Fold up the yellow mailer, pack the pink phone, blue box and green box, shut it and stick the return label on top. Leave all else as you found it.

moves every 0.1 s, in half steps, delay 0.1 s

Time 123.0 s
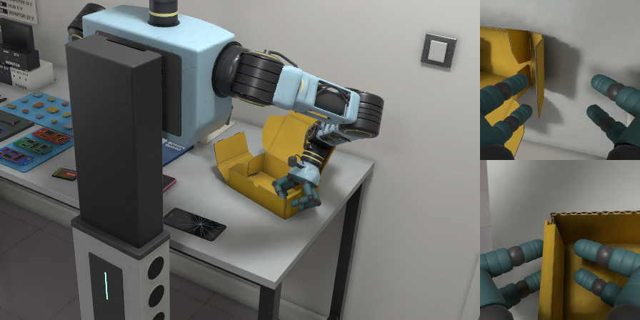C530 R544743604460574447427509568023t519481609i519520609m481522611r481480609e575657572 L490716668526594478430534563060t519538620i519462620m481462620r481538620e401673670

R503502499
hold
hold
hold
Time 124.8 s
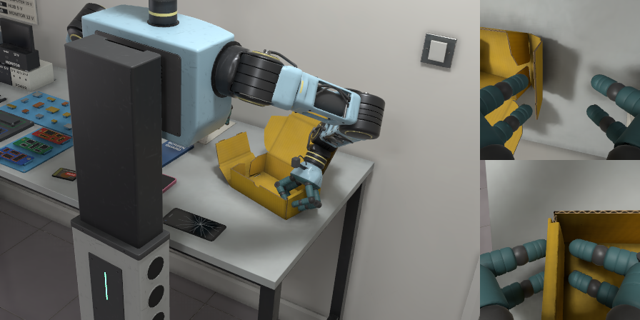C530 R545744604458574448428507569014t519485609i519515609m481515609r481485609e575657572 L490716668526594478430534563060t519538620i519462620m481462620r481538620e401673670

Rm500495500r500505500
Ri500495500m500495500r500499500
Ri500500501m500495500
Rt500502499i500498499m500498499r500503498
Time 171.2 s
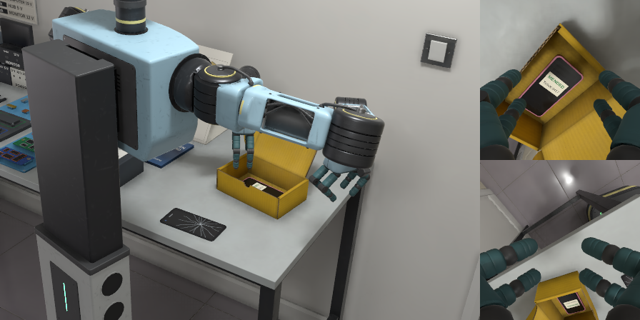C530 R568708568500600500411500453039t519472612i519527612m481527612r481472612e555632496 L508720637501600501481500598081t519549631i519451631m481452631r481548631e433674655

L383500585499418502500
L374508603499436502500
L371514613499450502500
L369516616499456502500
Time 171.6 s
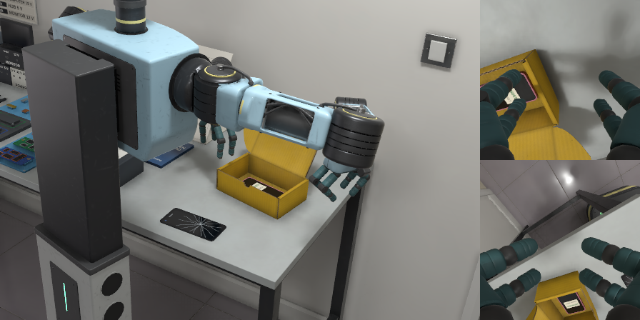C530 R568708569500600500412500453039t519472612i519527612m481527612r481472612e555631496 L488721653501600500443500582081t519549631i519451631m481452631r481548631e412675661

L372516616499458502500
L372516616501458503500
L374520615501460503500
L380528609502462501500e405460495
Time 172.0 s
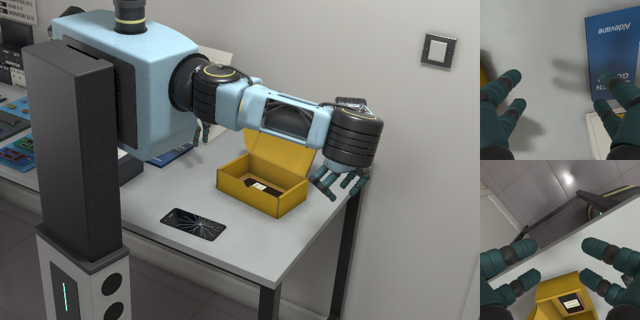C530 R568708569500600500411500453039t519472612i519527612m481527612r481472612e555631496 L467724672500600500425500566081t519549631i519451631m481452631r481548631e391668663

L410548581502472501500
L443564549502482501500
L473554522
hold
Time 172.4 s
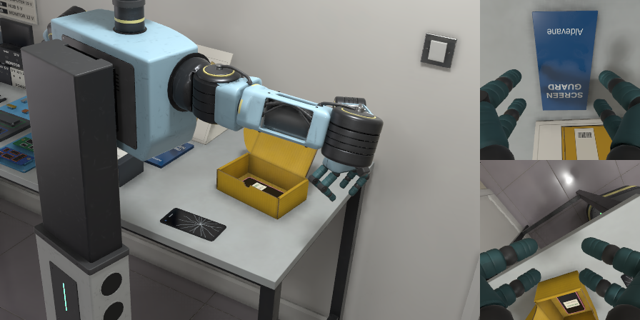C530 R567708569500600500411500453039t519472612i519527612m481527612r481472612e555631496 L455733683500600500417500555081t519549631i519451631m481452631r481548631e383666662

L497510501
L499502497
hold
hold
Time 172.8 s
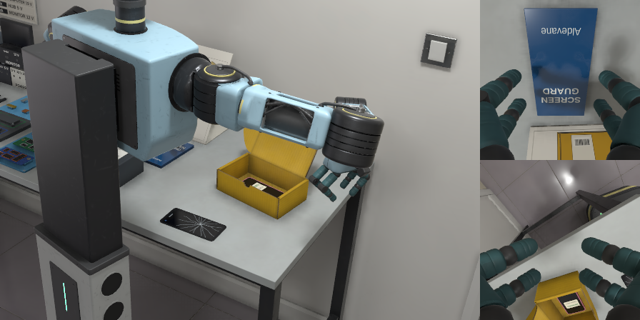C530 R568708569500600500412500453039t519472612i519527612m481527612r481472612e555631496 L455734683500600500417500555081t519549631i519451631m481452631r481548631e383666661

hold
hold
L501498498
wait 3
L495520497t500506500i500494500m500494500r500506500
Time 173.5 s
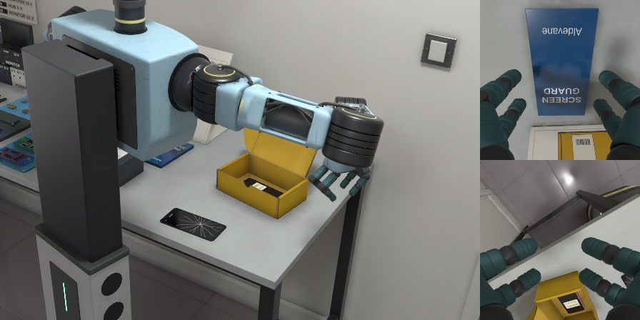C530 R568708569500600500412500453039t519472612i519527612m481527612r481472612e555631496 L455734683500600500417500555081t519549631i519451631m481452631r481548631e383667661

L494538495500498500500t500513500i500487500m500487500r500513500
L492552494
L496548495
L496540498
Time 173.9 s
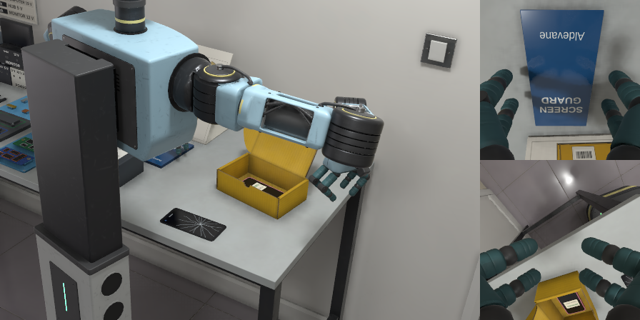C530 R568708569500600500412500453039t519472612i519527612m481527612r481472612e555631496 L454741683500600500416500554105t519561631i519440631m481440631r481560631e384669660

L498530499
L498518499
L498508499
hold
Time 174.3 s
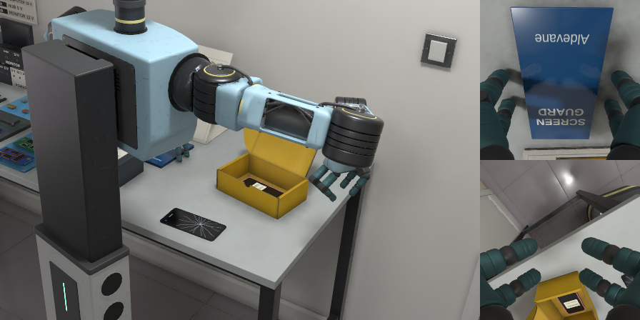C530 R568708569500600500411500453039t519472612i519527612m481527612r481472612e555631496 L454745683500600500416500554107t519562631i519438631m481439631r481561631e384670659

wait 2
Lt500487500i500512500m500512500r500488500
hold
Lt500488500i500511500m500511500r500489500
Lt500488500i500510499m500510499r500490499
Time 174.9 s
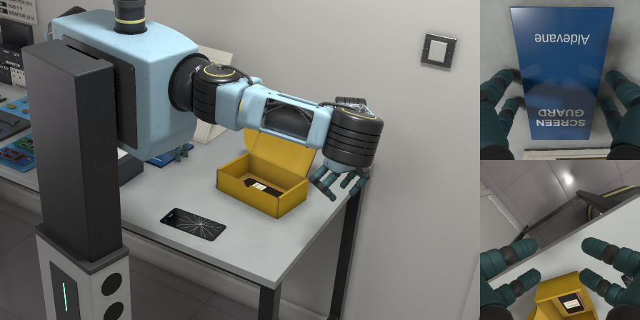C530 R568708569500600500411500453039t519472612i519527612m481527612r481472612e555631496 L454745683500600500416500554086t519551631i519448632m481448632r481552632e384670659

Lt500494501i500511500m500511500r500489500
Li500505501m500505501r500495501
Lt500489500i500518501m500518501r500484501
Lt500480499i500530499m500529499r500472499
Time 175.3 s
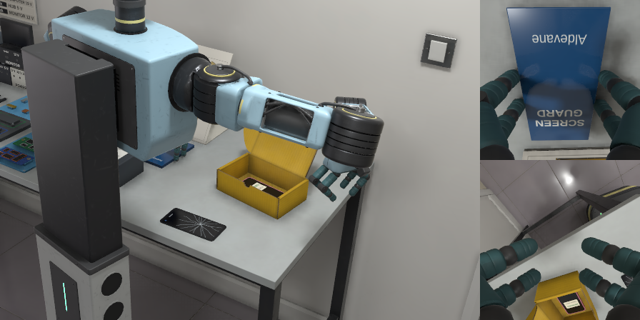C530 R568708569500600500412500453039t519472612i519527612m481527612r481472612e555631496 L454745683500600500416500554079t519547631i519451631m481452632r481548632e384670659

Lt500478498i500533497m500533497r500468497
hold
hold
Li500532497
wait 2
L498490499
L499474497498502499500
L502430488500508500500
L509392473500520500500
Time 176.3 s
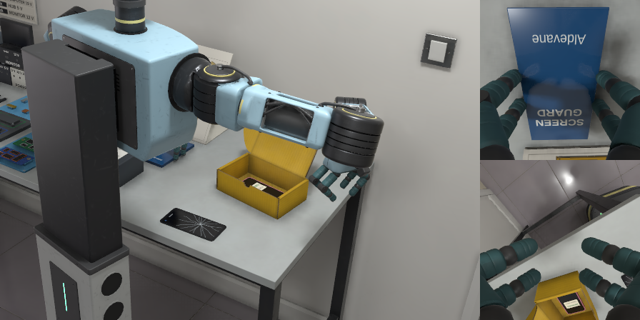C530 R568708569500600500412500453039t519472612i519527612m481527612r481472612e555631496 L455743683500600500416500555077t519545631i519452632m481453632r481546632e383669660

L523388456500548500500
L539408444500576500500
L548438435499596502500
L555456434500604500500
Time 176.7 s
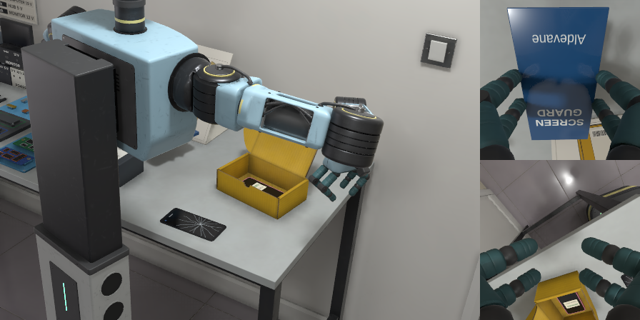C530 R567708569500600500411500453039t519472612i519527612m481527612r481472612e555631496 L459726676500600501436499576077t519545631i519452632m481453632r481546632e384665663

L561468431497606501500
L570472426498606499500
L588480418500600500500
L609488408500592500500
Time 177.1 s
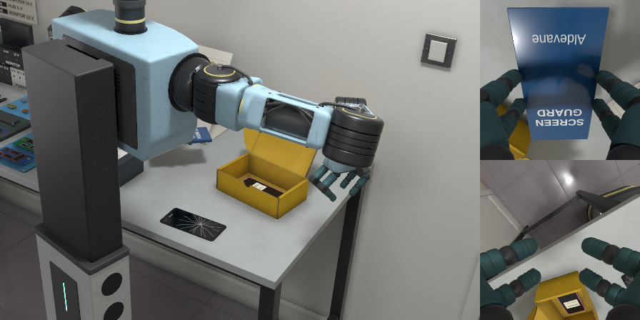C530 R568708569500600500412500453039t519472612i519527612m481527612r481472612e555631496 L470721664500600500491500600077t519545631i519452632m481453632r481546632e395668665

L625494403500582500500
L633496401500576500500
L635498402499572497500
L636500404499568497500
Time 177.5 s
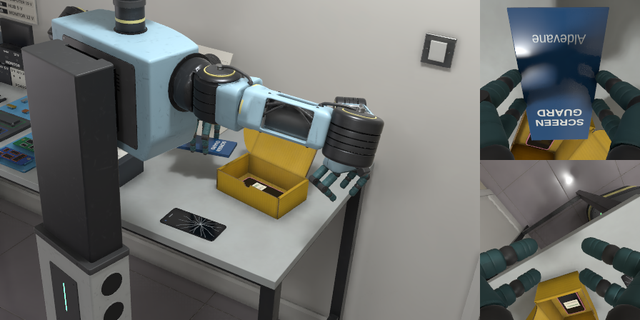C530 R568708569500600500412500453039t519472612i519527612m481527612r481472612e555631496 L491720648499600500539500592077t519545631i519452632m481453632r481546632e419672662

L640504413499550497500
L643508426501532498500
L630510442
L606510456
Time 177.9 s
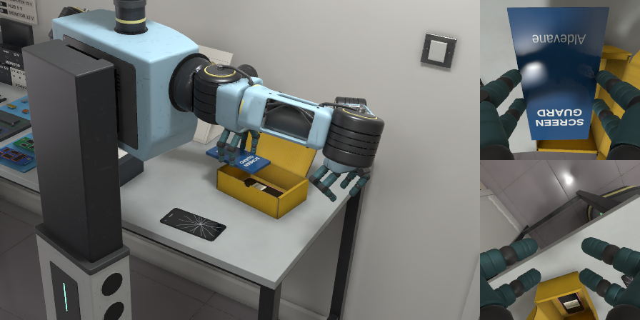C530 R568708568500600500411500453039t519472612i519527612m481527612r481472612e555631496 L515721634498600500563501577077t519545631i519452632m481453632r481546632e444670652

L566506474500500496500
L532502487
hold
hold
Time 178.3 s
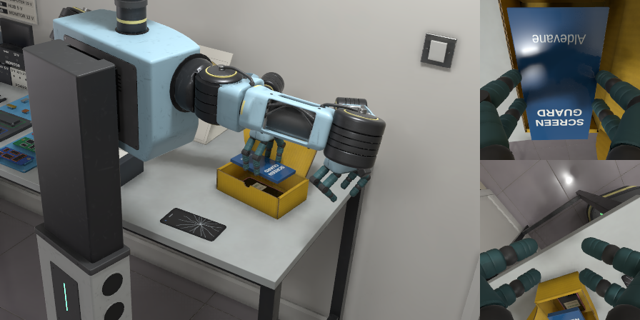C530 R568708568500600500411500453039t519472612i519527612m481527612r481472612e555631496 L526722630499600500565500576077t519545631i519452632m481453632r481546632e451667647

hold
hold
hold
hold
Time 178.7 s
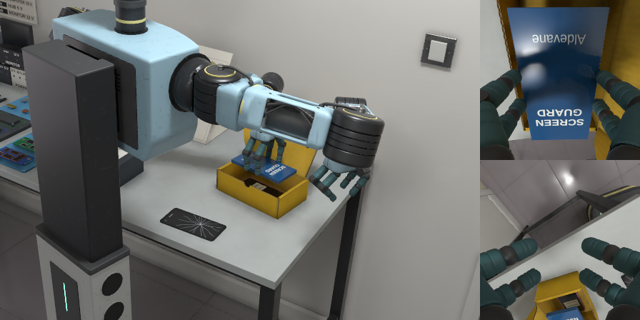C530 R568708568500600500412500453039t519472612i519527612m481527612r481472612e555631496 L526722630500600500564500577077t519545631i519452632m481453632r481546632e451668647

L495500502
hold
hold
L497498501
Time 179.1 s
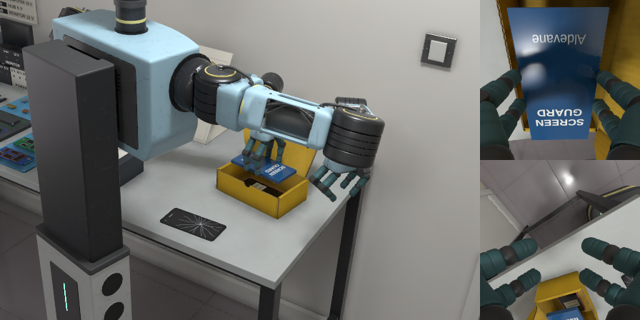C530 R568708568500600500412500453039t519472612i519527612m481527612r481472612e555631496 L526723630500600500564500577077t519545631i519452632m481453632r481546632e451668647

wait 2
L499536502
L502572501
L500590500
L498580499
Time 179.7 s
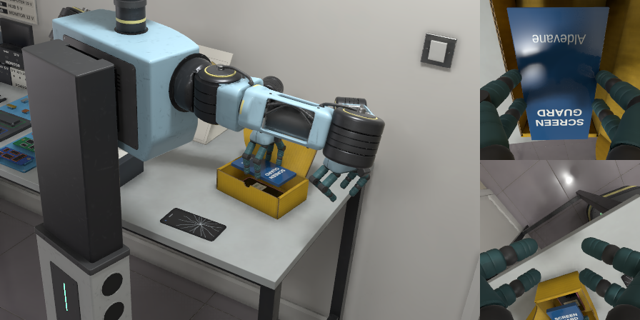C530 R568708568500600500411500453039t519472612i519527612m481527612r481472612e555631496 L527730630500600500564500577077t519545631i519452632m481453632r481546632e452669645

L496560500
L496542500
L497530501
L497520501
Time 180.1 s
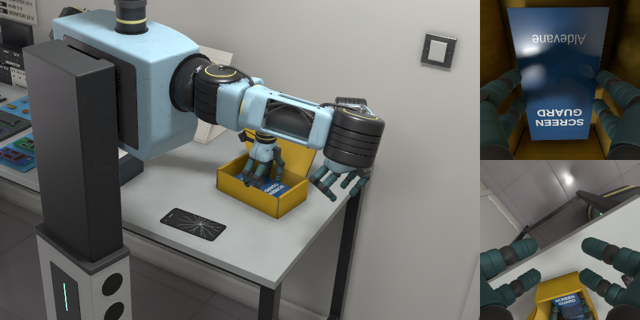C530 R568708568500600500411500453039t519472612i519527612m481527612r481472612e555631496 L526740630500600500564500577077t519545631i519452632m481453632r481546632e452671642

L497512501
hold
hold
Lt500485500i500525499m500524499r500477499
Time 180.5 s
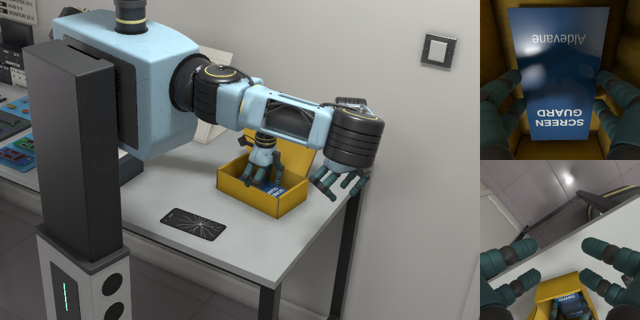C530 R568708568500600500411500453039t519472612i519527612m481527612r481472612e555631496 L527742630500600500564500577077t519545631i519452632m481453632r481546632e452672642

Lt500495500i500508500m500508500r500492500
Lt500501500i500499500m500499500r500501500
Lt500503500i500497500m500497500r500503500
L498500499t500505500i500495500m500496500r500505500
Lt500509500i500493500m500493500r500508500
Lm500493500
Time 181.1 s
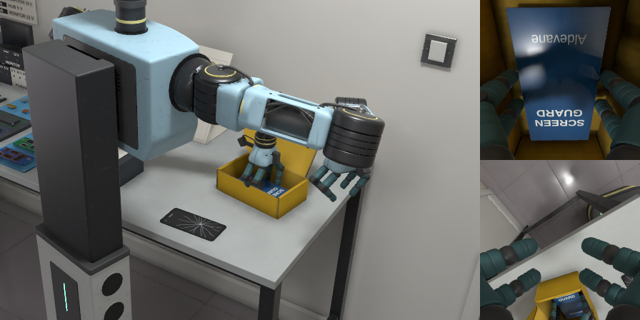C530 R568708568500600500412500453039t519472612i519527612m481527612r481472612e555631496 L527742630500600500564500577088t519551631i519447631m481448632r481551632e452672641

Lt500504500i500499500m500498500r500503500
hold
Lt500499500r500499499
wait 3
L493440501
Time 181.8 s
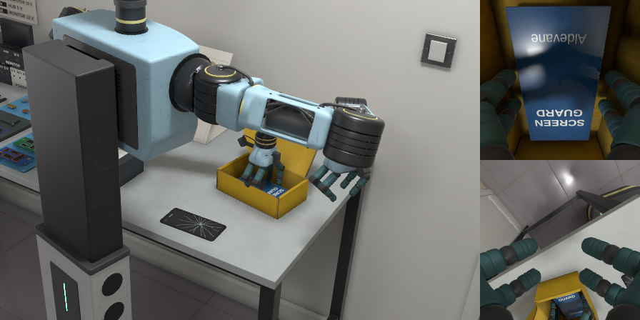C530 R568708568500600500411500453039t519472612i519527612m481527612r481472612e555631496 L527742630500600500564500577093t519555631i519446631m481446632r481554631e452672641

L479386505500498500500e482486543
L437368521500492500500
L389392539499484502500
L351428560499480502500
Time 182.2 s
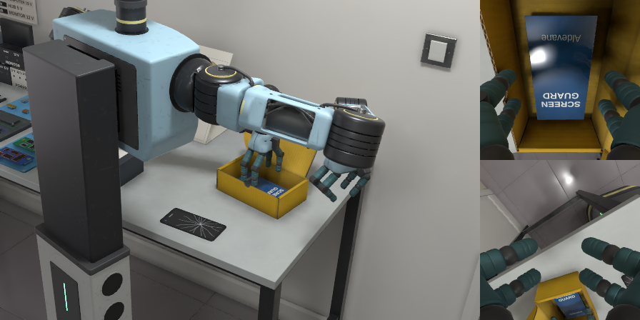C530 R568709568500600500412500453039t519472612i519527612m481527612r481472612e555632496 L522726632501600500562499578093t519555631i519446631m481446632r481554631e444671651

L334452571499480502500
L331470581501484503500
L333480586500490504500
L334484592500492504500
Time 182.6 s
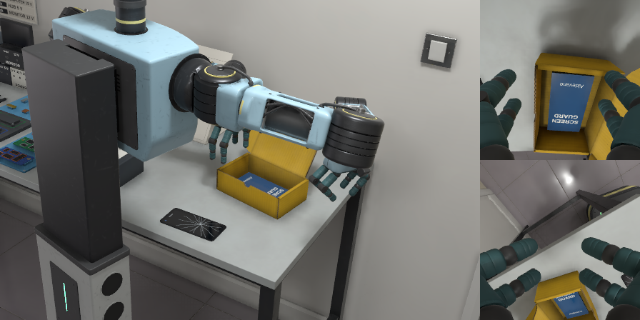C530 R568708569500600500412500453039t519472612i519527612m481527612r481472612e555632496 L496718644502600501553498584093t519555631i519446631m481446632r481554631e417671664

L334486593498494504500
L333488595498494504500
L333490595498494504500
L334496593
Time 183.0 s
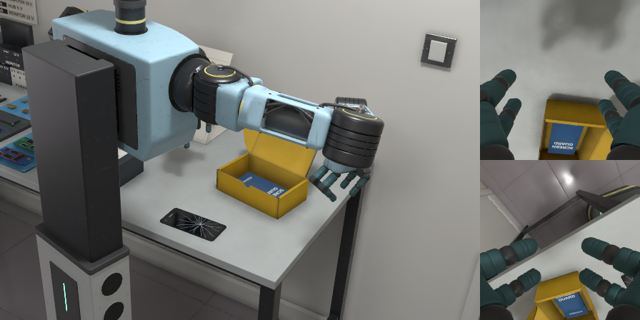C530 R568708569500600500411500453039t519472612i519527612m481527612r481472612e555632496 L469716659502600500550499586093t519555631i519446631m481446632r481554631e388660668

L334502592501496503500
L334508589501496503500
L334510589
L335512590
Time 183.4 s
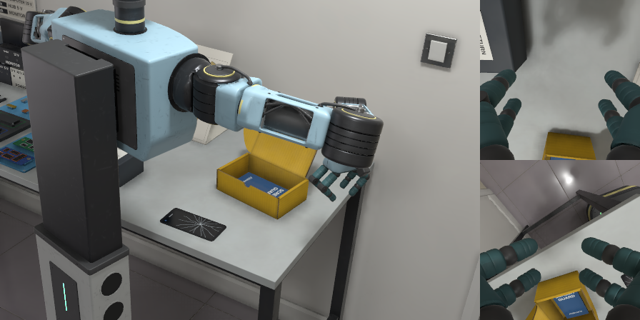C530 R568708569500600500411500453039t519472612i519527612m481527612r481472612e555632496 L441717674501600500548500588093t519555631i519446631m481446632r481554631e366639663

L336512588502496501500
L336512588
L335512587502496501500
L335512590
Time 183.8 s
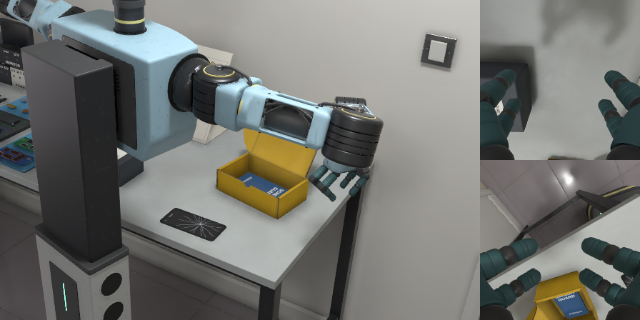C530 R568708569500600500411500453039t519472612i519527612m481527612r481472612e555632496 L414719689501600500547500588093t519555631i519446631m481446632r481554631e358620656

L335512590500496500500
L335512590
L337512586502496501500
L356512576
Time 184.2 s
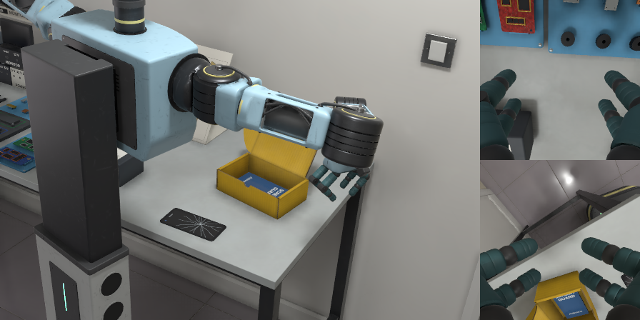C530 R568708569500600500411500453039t519472612i519527612m481527612r481472612e555632496 L387722704501600499545500589093t519555631i519446631m481446632r481554631e357617654

L383510560
L427506536
L465502515501500503500
L490500502
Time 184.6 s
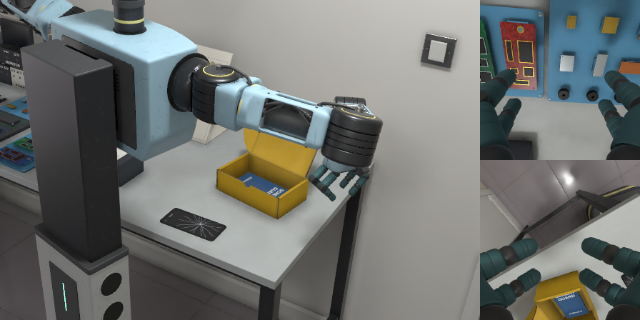C530 R567708569500600500411500453039t519472612i519527612m481527612r481472612e555632496 L368723714501600500544500590093t519555631i519446631m481446632r481554631e357620655

hold
hold
hold
hold
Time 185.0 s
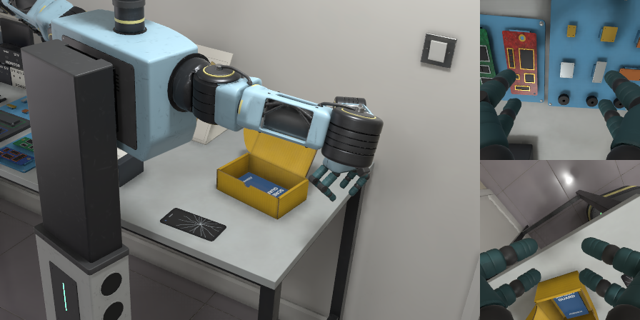C530 R567708569500600500412500453039t519472612i519527612m481527612r481472612e555632496 L368723714500600500544500590093t519555631i519446631m481446632r481554631e357620655

hold
L502498496
hold
hold
hold
